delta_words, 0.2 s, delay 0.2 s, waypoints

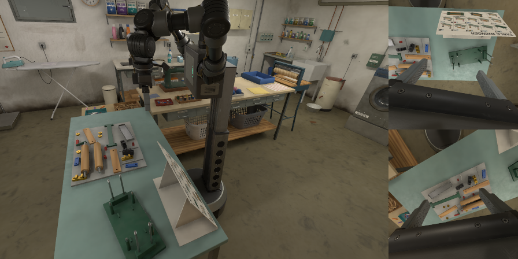R -325 347 1157, 0 100 0, 24 0 -97, 110. L -178 311 716, 0 100 0, 25 0 -97, 110. Base. Camera 1668, 2 52 85, 100 -5 0

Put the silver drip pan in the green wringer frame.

R left 33 down 90 away 16 cw 14 close 44 L left 1 B500500500
